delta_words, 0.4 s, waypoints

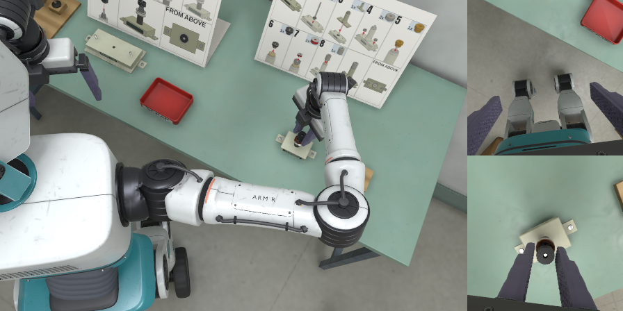R 246 959 419, 0 100 0, 47 0 -88, 31. L -319 759 409, 0 100 0, 99 0 14, 128. Base. Camera 1044, 6 94 35, 100 -6 0

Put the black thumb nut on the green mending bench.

R right 0 cw 51 L right 0 B500500500
